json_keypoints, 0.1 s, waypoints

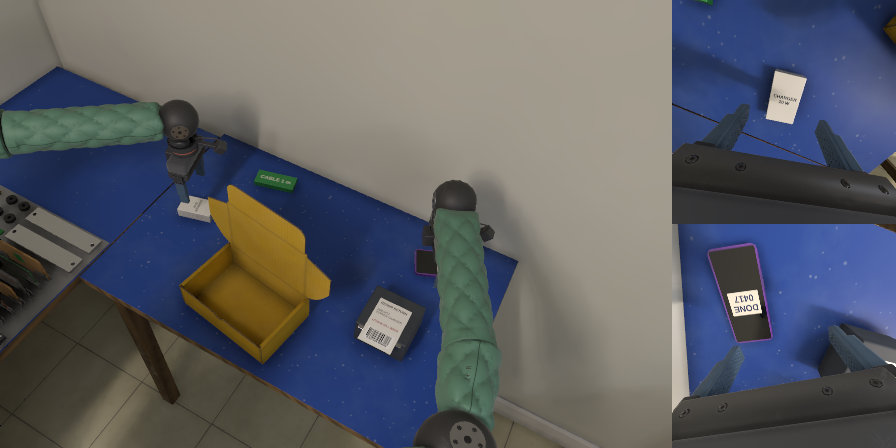R 1010 -266 103, 1 -1 -100, -82 -57 0, 108. L 851 333 105, 0 0 -100, -93 -36 0, 85. Base. Camera 247 -460 1154, 53 33 -78, 57 -82 5
{"right": {"points": [1009.4, -265.7, 223.3, 1062.9, -229.7, 103.5, 958.0, -303.2, 103.1]}, "left": {"points": [851.5, 332.4, 224.8, 802.6, 314.3, 104.7, 900.3, 351.5, 104.8]}, "base": [0.0, 0.0, 0.000]}

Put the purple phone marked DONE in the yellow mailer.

{"right": {"points": [1072.7, -269.3, 223.1, 1129.8, -239.6, 103.2, 1016.6, -299.6, 102.9]}, "left": {"points": [850.9, 332.2, 225.2, 801.9, 314.1, 105.2, 899.6, 351.3, 105.3]}, "base": [-0.2, 0.0, -0.001]}
